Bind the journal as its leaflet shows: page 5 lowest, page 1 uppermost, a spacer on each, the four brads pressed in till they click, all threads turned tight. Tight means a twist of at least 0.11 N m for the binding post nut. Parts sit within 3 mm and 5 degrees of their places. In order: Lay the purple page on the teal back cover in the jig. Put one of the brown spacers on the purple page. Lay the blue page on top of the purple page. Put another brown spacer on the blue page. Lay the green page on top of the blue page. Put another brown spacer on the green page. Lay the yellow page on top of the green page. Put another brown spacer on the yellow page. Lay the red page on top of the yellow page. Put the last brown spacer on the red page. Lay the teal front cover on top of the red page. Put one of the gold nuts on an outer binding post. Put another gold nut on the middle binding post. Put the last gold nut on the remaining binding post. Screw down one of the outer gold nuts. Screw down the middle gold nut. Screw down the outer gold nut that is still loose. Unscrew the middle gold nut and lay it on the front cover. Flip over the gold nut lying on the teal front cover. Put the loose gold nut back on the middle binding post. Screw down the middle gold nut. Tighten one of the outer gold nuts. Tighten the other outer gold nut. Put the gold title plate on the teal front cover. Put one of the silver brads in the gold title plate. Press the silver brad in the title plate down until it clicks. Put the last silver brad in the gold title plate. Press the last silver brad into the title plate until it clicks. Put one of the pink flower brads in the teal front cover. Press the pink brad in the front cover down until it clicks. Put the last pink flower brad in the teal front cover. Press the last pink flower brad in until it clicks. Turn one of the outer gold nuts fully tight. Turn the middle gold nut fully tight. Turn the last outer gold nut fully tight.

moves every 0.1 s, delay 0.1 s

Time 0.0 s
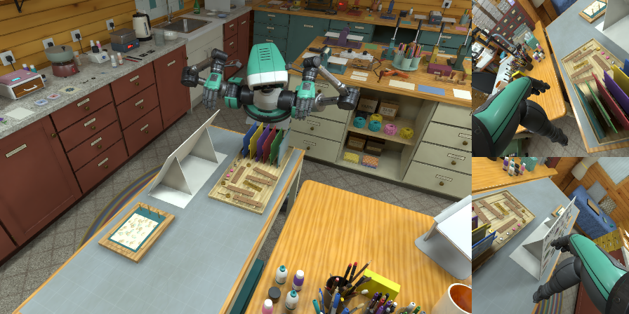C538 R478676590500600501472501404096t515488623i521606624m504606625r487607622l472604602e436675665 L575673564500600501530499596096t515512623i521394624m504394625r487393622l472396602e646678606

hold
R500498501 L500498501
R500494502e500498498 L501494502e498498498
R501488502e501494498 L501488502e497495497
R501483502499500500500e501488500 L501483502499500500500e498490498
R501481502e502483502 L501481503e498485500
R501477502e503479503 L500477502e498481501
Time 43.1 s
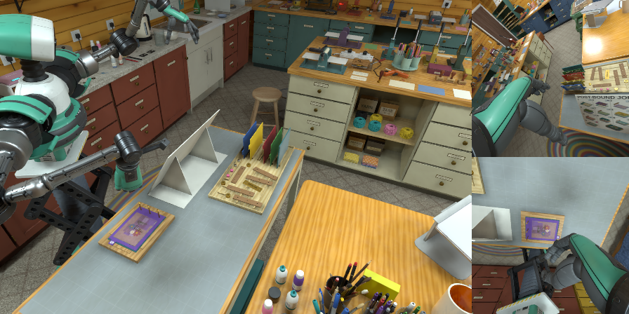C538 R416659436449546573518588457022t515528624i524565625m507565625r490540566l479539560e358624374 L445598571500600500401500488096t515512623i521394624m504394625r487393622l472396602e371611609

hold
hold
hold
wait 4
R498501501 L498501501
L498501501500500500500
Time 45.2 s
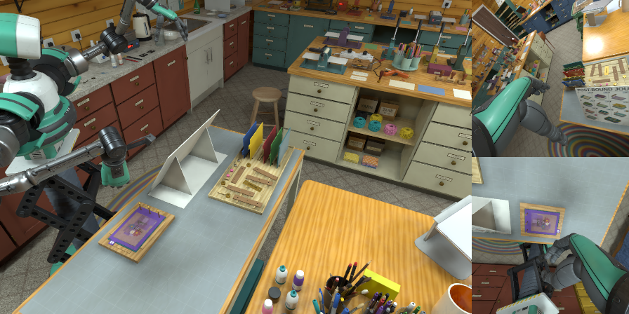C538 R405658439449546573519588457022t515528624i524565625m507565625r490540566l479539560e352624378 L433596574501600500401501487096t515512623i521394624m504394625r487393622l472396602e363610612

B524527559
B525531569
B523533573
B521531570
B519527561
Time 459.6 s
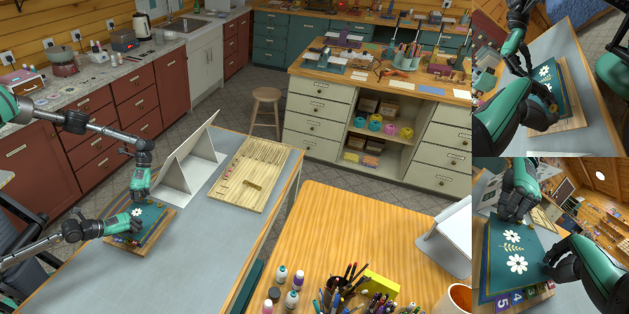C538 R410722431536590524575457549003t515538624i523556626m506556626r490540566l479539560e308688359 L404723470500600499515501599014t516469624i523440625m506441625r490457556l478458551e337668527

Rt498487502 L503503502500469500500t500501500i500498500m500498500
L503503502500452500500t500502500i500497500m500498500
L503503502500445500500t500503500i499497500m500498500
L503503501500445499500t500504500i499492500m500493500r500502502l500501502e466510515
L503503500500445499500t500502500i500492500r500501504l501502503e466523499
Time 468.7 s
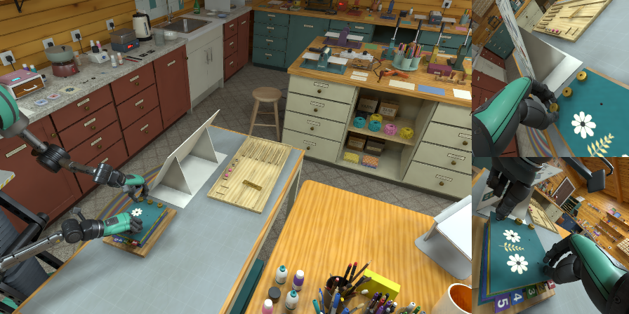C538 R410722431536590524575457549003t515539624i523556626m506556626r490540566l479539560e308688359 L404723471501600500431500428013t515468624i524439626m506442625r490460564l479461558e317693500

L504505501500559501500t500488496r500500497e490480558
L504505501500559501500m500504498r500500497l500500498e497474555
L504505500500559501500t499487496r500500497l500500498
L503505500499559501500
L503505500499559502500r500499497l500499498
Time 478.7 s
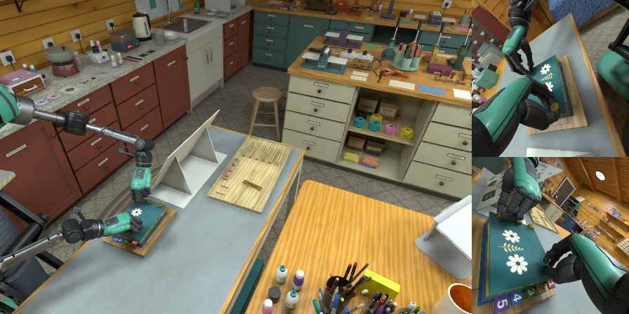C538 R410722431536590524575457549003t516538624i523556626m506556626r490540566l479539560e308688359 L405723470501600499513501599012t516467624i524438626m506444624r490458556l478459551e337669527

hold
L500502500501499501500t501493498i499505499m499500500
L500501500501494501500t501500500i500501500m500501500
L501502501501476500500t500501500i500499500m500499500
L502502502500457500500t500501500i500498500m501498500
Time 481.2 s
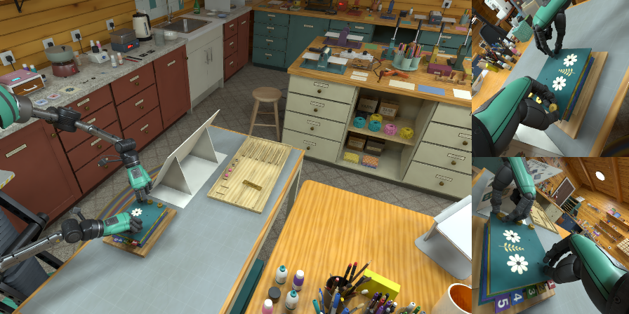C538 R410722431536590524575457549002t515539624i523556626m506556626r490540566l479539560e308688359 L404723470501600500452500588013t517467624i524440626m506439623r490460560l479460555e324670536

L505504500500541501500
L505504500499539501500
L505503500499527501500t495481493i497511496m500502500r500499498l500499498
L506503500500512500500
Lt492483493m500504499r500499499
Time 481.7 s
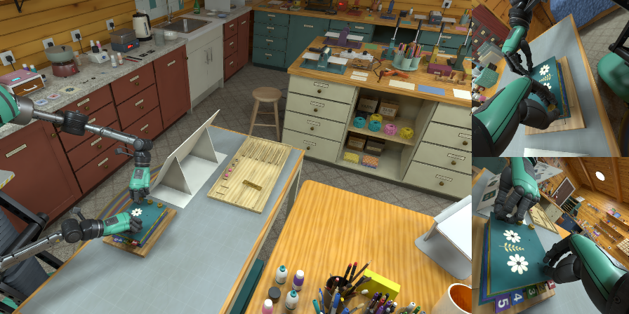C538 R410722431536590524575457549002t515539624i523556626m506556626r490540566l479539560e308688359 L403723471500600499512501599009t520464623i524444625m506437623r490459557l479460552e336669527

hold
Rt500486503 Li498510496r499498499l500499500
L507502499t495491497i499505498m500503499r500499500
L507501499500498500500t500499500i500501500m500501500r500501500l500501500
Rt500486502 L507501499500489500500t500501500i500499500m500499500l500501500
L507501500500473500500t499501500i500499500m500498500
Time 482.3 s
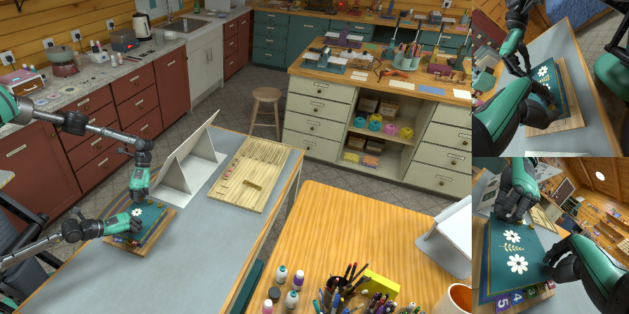C538 R410722431536590524575456549002t515539624i523556626m506556626r490540566l479539560e308688359 L403723471500600500514500599011t521465624i524443625m506437624r490458556l478459551e336669527

L506501501501459499500t498501499i499499499m500497500
L505501502500453499500t498501499i499499499m500496500
Rt499486503 L504501501500452499500t498502499i499498499
L503502501500452499500m500499500e474504513
L502502501499460499500t494503501i500499500m500502501r500501510l501502509
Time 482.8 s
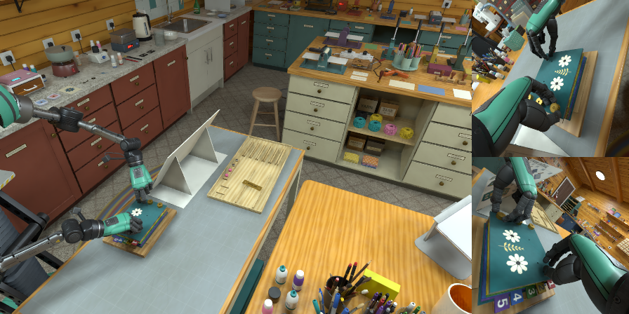C538 R410722431536590524575457549003t516538623i523556626m506556626r490540566l479539560e308688359 L405723471500600500452499588020t520470623i524437625m506433624r490459556l478459551e325670536

L503504501499475499500t495503501i500498500
L503506501500489500500t496503501i500498501m500502502
Lm500503501
L502506502501504502500i500499500m500504500
L502507502501513502500m500505500
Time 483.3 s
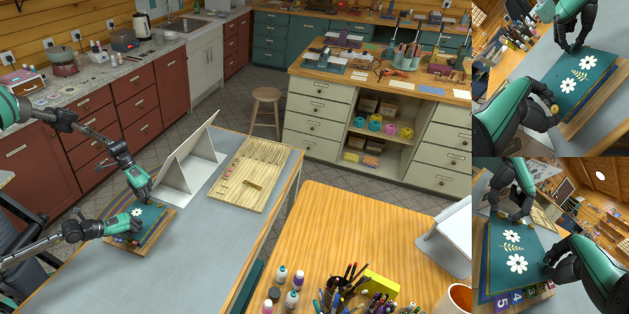C538 R410722431536590524575457549003t516538624i523556626m506556626r490540566l479539560e308688359 L405722470502600499422502563023t515474624i523435626m507436625r490460566l479461560e319672537

L501507502501521502500m500505500
Rt498487504 L501506502500525502500m500504500
L502503501500526502500t500498500m500499500
L502503500500526501500t501492498i500503499m500502498r500500499l500499499
Rt499487502 L502503500500526501500t501484496i499506498m499506497r500500497l501500497
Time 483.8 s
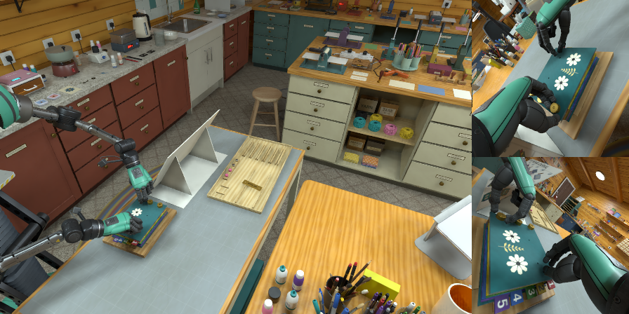C538 R410722431536590524575457549003t515539625i523556626m506556626r490540566l479539560e308688359 L405723471500600500446500584021t515474624i523435625m506442625r490460566l479461560e324670536

L502503501500526501500l501500497
L502503500500525501500t501488496i499505499m500507497r500500497l501499497
L502503500500525501500t500488496r500500497l501500497
L501503500500525501500t500486495i500507498m500507497r500500497l500500498
L501503500500526501500t500483495i499508498m499507497r500500497l500500498
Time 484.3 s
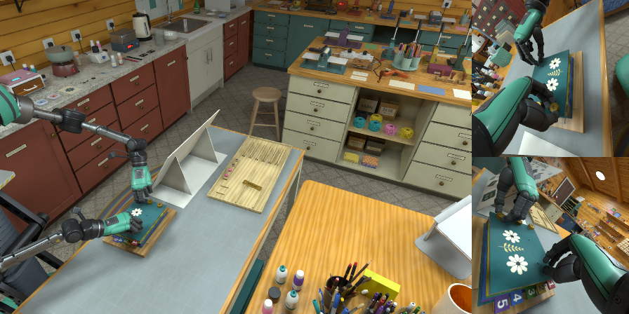C538 R410722431536590524575457549003t515538624i523556626m506556626r490540566l479539560e308688359 L405723471501600500487500599013t517468623i523437624m506444624r490460562l479460556e331669531

L501503500500521501500t499483494i499509497r500500497l500500498
Rt498487502 L501503500500512501500t498481494i499510497m500507497l500499498
Li499511497r500499498l500499498
hold
Lt503481494i498511497m500505498r499499499l500499499
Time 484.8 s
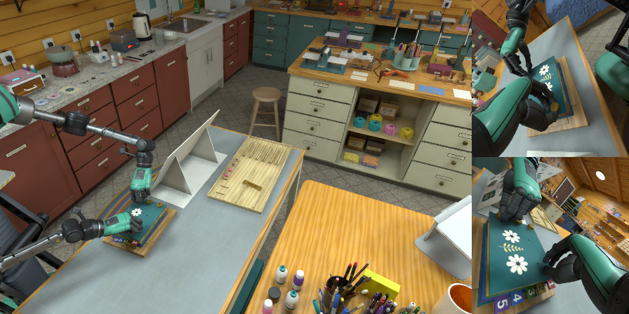C538 R410722431536590524575457549003t515538624i523556626m506556626r490540566l479539560e308688359 L405723470500600499515501599009t514466623i523438624m506447623r491460558l479460553e337669526

Lt503485495i499509497m500504498
L500502501501498501500t501494498i500503499m500501499r500500499
L500502501501496501500t500501500i500499500m500499500r501500500l500501501
Lt500501500m500499500
L501502502500498500500t500501500i500498500m500498500
Lt500501500i500497500m500497500
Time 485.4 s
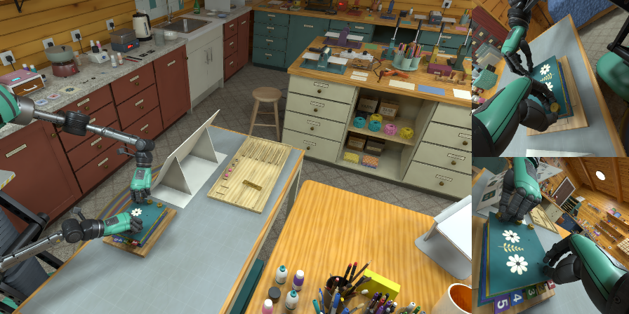C538 R410722431536590524575457549003t515538624i523556626m506556626r490540566l479539560e308688359 L405723470500600500512500599013t513469624i523437625m506446624r491459557l478460552e337669526

L501502501t500505500i500495500m500493500r500501501
Lt501506500i500495500m500486501r499501504l500500502
Li500497500m501486501l500499504
Li500500501m501493501r499500506l501501505
Lt501500501l501501504
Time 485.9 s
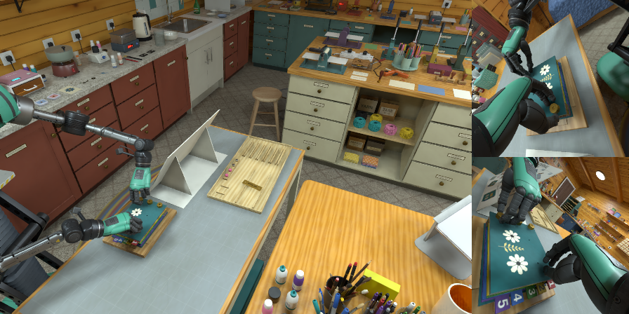C538 R410722431536590524575457549003t515539624i523556626m506556626r490540566l479539560e308688359 L404723470500600500512500599028t514474624i524431625m506432624r490460560l478460555e336669527

Lr500499503l501501503
L503503502r500500502
Ll500500501
hold
Li500500499
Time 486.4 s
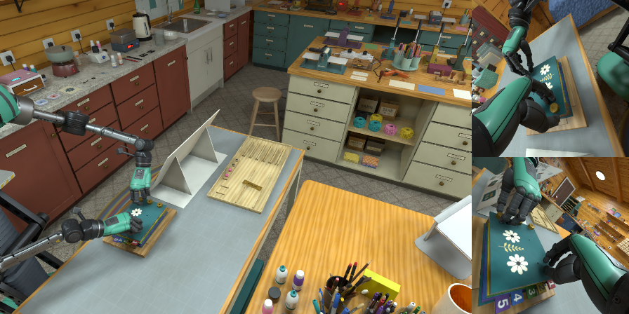C538 R410722431536590524575457549003t515539624i523556626m506556626r490540566l479539560e308688359 L405723471500600500511500599028t515474625i524432626m507431625r490460565l479461559e336669527

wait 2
Le501496504
L503502500e504488509
Le507480513
L504502501e508477513
Rt499488503 Le508477511
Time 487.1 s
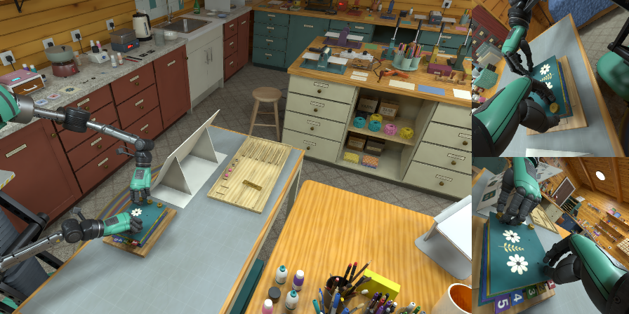C538 R410722431536590524575457549003t515538624i523556626m506556626r490540566l479539560e308688359 L404723470500600500511500599028t515474625i524432625m507431625r490460566l479461559e338665529

Le507478510
Le507478509
L503502501500501500500e507478507
Le507478506
Le507478504
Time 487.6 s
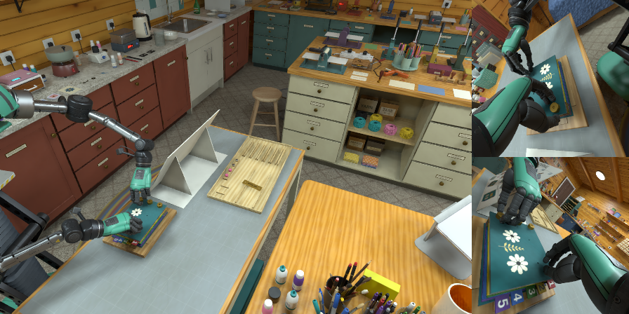C538 R410722431536590524575457549002t515539624i523556626m506556626r490540566l479539560e308688359 L404723470500600500511500599028t515474625i524432625m507431625r490460566l479461559e342654533

Rt498487503 L503502501e507480503
L504501500499500500500e507478502
L503502500e507479502
Le505483501
hold
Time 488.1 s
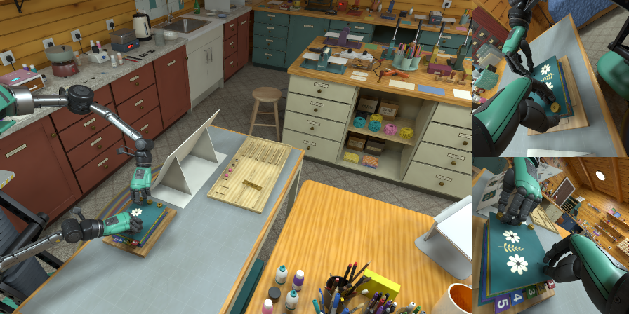C538 R410722431536590524575457549002t515539625i523556626m506556626r490540566l479539560e308688359 L405723470500600500512500599028t515474625i524432625m507431625r490460566l479461559e346645534

Rt499486502 L503502501500500500500
L503503501
hold
hold
L503495501
L505489500
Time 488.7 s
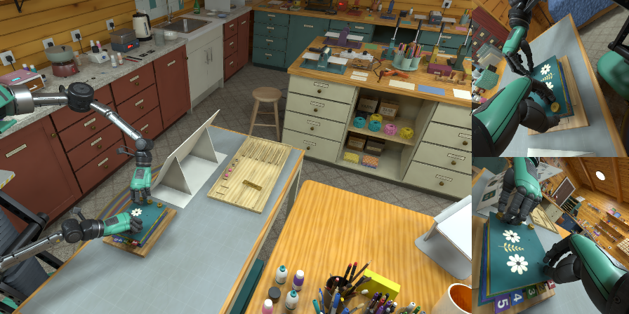C538 R410722431536590524575457549002t515539624i523556626m506556626r490540566l479539560e308687359 L405723471500600500512500599028t515474625i524432625m507431625r490460566l479461559e347643534

L513489497
L521495494
Rt498486503 L527499491
L527501490500496501500
L520502494500478500500
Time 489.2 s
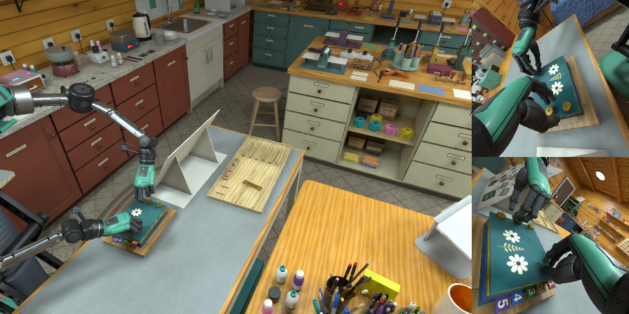C538 R410722431536590524575457549002t515539624i523556626m506556626r490540566l479539560e308687359 L411719468500600500512500599028t515474625i524432625m507431625r490460566l479461559e350643530

L511503499500459499500e487484524
Rt498486502 L504502502500455499500e485476528
L501501501499461499500e490476520
L502502500499467499500
L503503501499469500500
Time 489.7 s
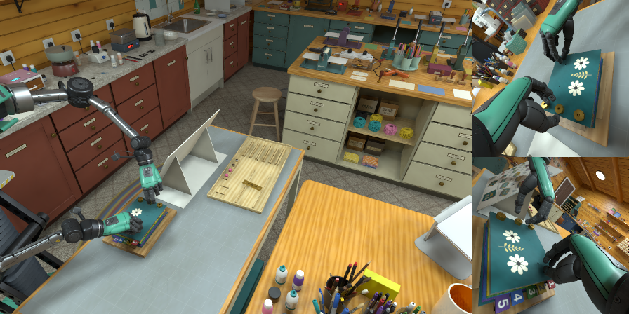C538 R410722431536590524575457549003t515539624i523556626m506556626r490540566l479539560e308688359 L415718467500600501458499591028t515474625i524432625m507431625r490460566l479461559e347637535

L503501501499471500500e501481502
L503501501499472500500
L503502500499472500500
L503503501500470500500
L504502501500462500500
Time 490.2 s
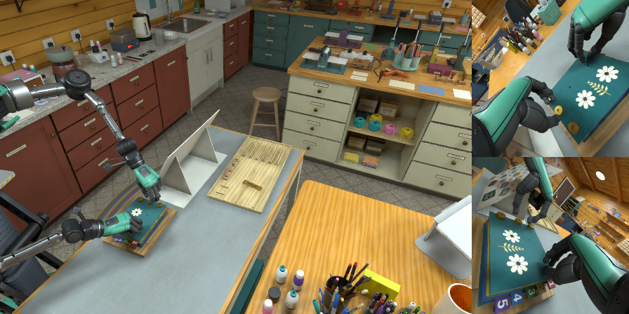C538 R410722431536590524575457549003t515538624i523556626m506556626r490540566l479539560e308687359 L414719467500600500419500559028t515474625i524432625m507431625r490460566l479461559e346631537

L504501502499454499500e506512491
L504501501499447499500e514512481
Rt499487503 L503501500499444499500e520512472
L502502500500442500500
L501502500500441500500
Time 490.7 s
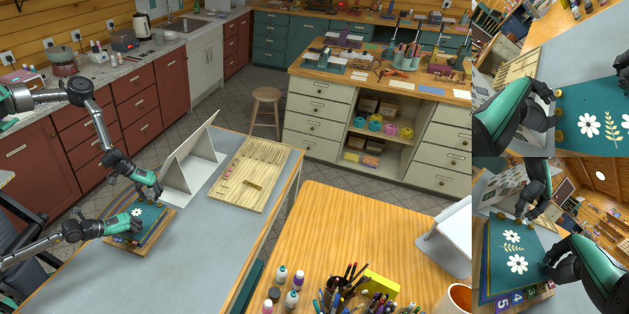C538 R410722431536590524575457549003t515538624i523556626m506556626r490540566l479539560e308688359 L415719467500600499401500485028t515474625i524432625m507431625r490460566l479461559e350637532

L501503500500441501500e522516454
L500503500500441501500
L500503500500441501500e516514451
L499503500500443502500
L500503500500460502500
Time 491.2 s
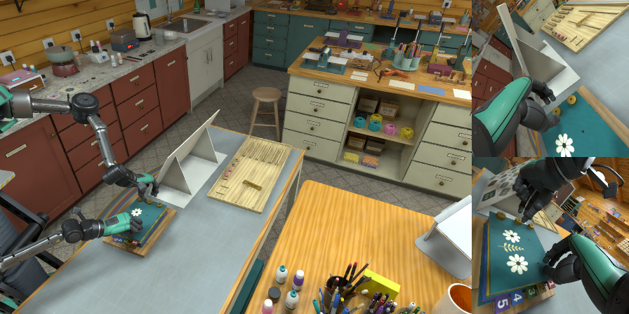C538 R410722431536590524575457549003t515539624i523556626m506556626r490540566l479539560e308688359 L415718467501600499460500409028t515474625i524432625m507431625r490460566l479461559e359645512

L500503500500481502500
hold
hold
L502503501
Rt499487504 L503503501500500500500
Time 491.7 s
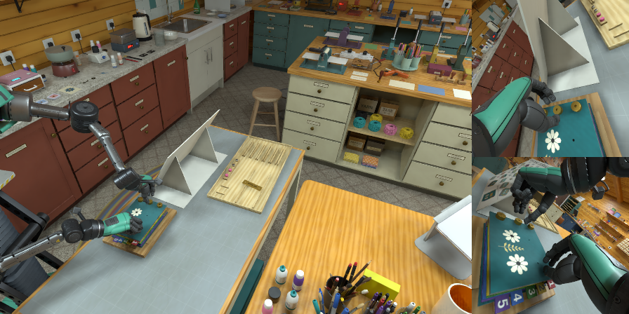C538 R410722431536590524575457549003t515539624i523556626m506556626r490540566l479539560e308688359 L414718467500600500495500400028t515474625i524432625m507431625r490460566l479461559e361648504

hold
Rt499487503 L503506500
L503510500
L503514500
L503514500
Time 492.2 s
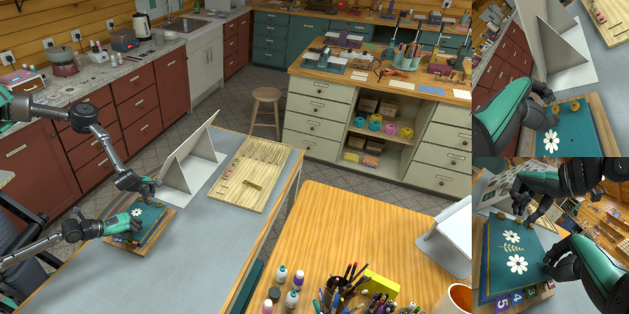C538 R410722431536590524575457549002t515539625i523556626m506556626r490540566l479539560e308688359 L414720466500600500495500400028t515474625i524432625m507431625r490460566l479461559e361649503

Rt499486502 L502511500
hold
hold
Lt500498500m500501501
Lt500494500i500503501m500504501
Lm500505500
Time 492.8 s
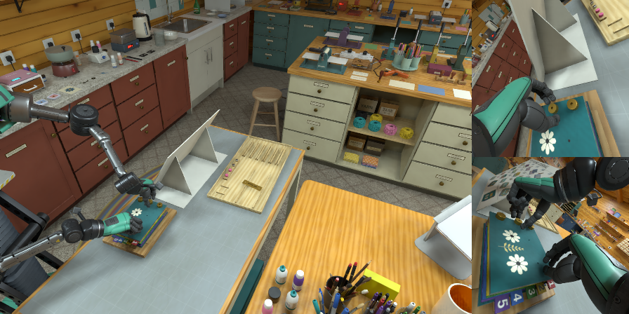C538 R410722431536590524575457549002t515539624i523556626m506556626r490540566l479539560e308688359 L415723466500600500495500400028t515474625i524432625m507431625r490460566l479461559e361650502

Lt500495499i500504500m500506499
Lt500495500i500506500m500506500
Rt498486503 Li500506500m500505500
Lt500501500i500506500m499500500
Lt500498499i500503499m500502499
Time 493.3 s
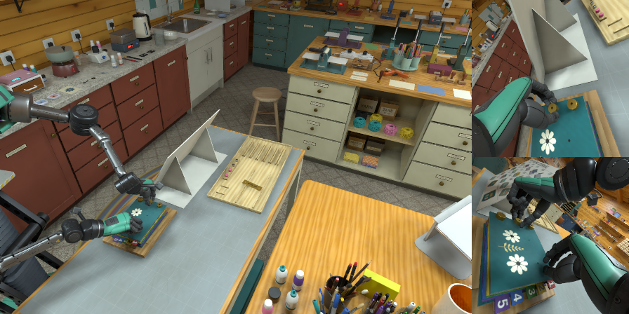C538 R410722431536590524575457549002t515539624i523556626m506556626r490540566l479539560e308688359 L415723466500600500495500400016t515468625i524438626m507437626r490460566l479461559e361650502

Lt501493498m500504498
Rt499485502 Lt501488497i499504498m500506498r500500497l500500497
Ll501500497
Lt501490497r500500497
Lr500500497l501499498
Ll501499498
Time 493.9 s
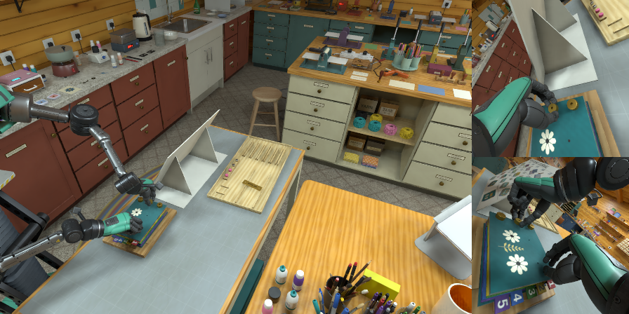C538 R410722431536590524575457549003t515538624i523556626m506556626r490540566l479539560e308688359 L415723466500600500495500400014t515467624i524439625m507438626r490460562l479461556e361650502

Rt498486503 Lr500500497l500500498
Lr500499497l500500498
hold
Lt500491498r500499498l500499498
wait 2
Rt499487503 L502503501500502500500r500499499l500499499
L502504501500507500500
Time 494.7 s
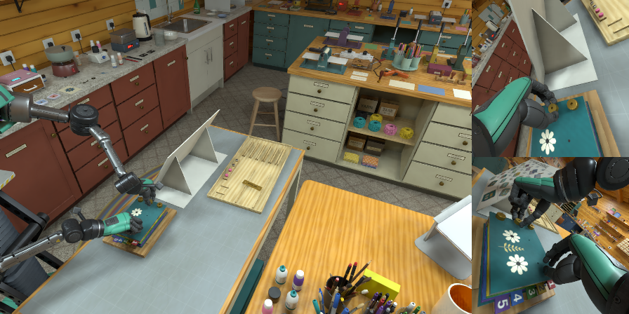C538 R410722431536590524575457549003t515538624i523556626m506556626r490540566l479539560e308688359 L415723466500600500495500400014t515467625i524439625m507438626r490459557l478459552e361650502

L503504502500526500500e499491518
L504504502500545501500e496485532
L504503502501557501500t501489497i499505499m500506498r499499499e492483541
L504503502501559500500t501488496m500506498e488483542
L504503502500560500500t501486496m500506498e484483543
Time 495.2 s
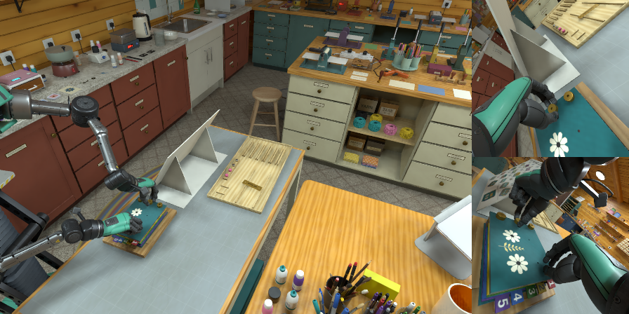C538 R410722431536590524575457549002t515539624i523556626m506556626r490540566l479539560e308688359 L414723466500600500454500411014t515468625i524441625m506438626r490458557l478458552e359646513

L505503502500560500500e482483540
L505504502501560500500l500500499e481484536
L505504503501559500500e482484530
Rt499486503 L505504503500554501500e487485521
L504504502500550501500e495480511
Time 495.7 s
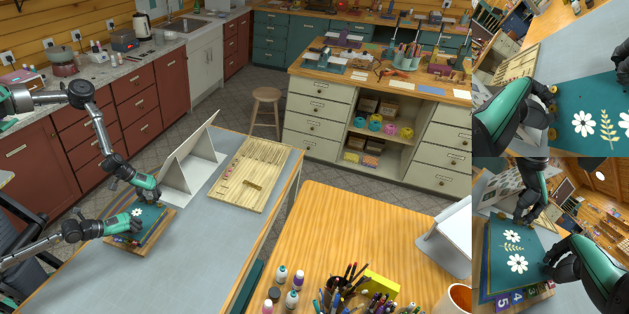C538 R410722431536590524575457549002t515539624i523556626m506556626r490540566l479539560e308688359 L414724466500600500400500503013t515469625i523442625m506440625r489457556l478458551e350638532

Rt499485503 L505504502500539500500e502480502
L506503502500521499500e502489499
L506503502500507500500e501496499
Lt498485495m500502499
hold
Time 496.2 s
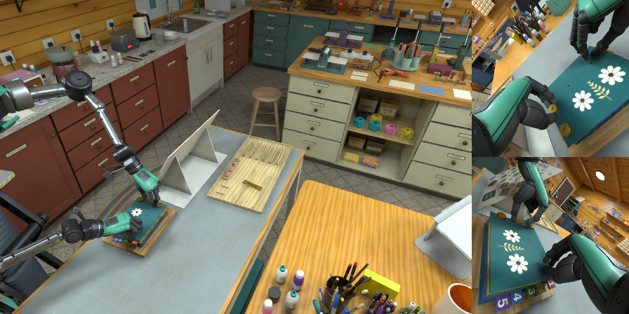C538 R410722431536590524575457549002t515539624i523556626m506556626r490540566l479539560e308687359 L414723466500600500415500553014t516469625i524441625m506441625r489457556l478458551e348631535

Lt498488496i500503499
L506503503500498500500t500496499i500501500m500501500
L505503503500495500500t500501500i500499500m500501500
L503504502500478501500t500501500m500499500e495516503
L503503502499459500500t500501500i500498500m500498500
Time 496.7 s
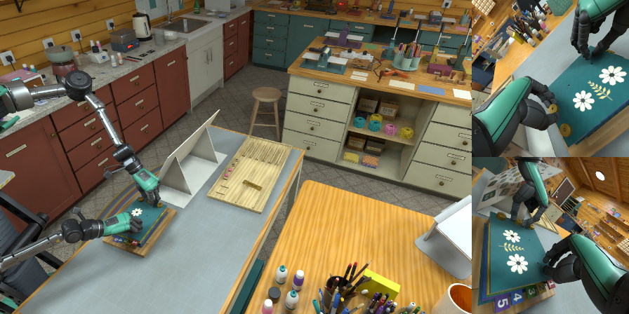C538 R410722431536590524575457549002t515539624i523556626m506556626r490540566l479539560e308688359 L414724467500600500414500551015t517470625i524440626m507440625r489457556l478458551e348631535

L504502502499445499500t500502500i500498500m500497500
L504500500499441499500t499495499i500501500m499500500r500502507l501502506e516518474
L503501499499440499500t499493499i499503500m500502500r501502510l501503509e522515464
L503501499500440499500t500489498i499505499m500504499r500501507l501502506
L502502500500440500500t502486496i499505498m500505498r500499499l501499500
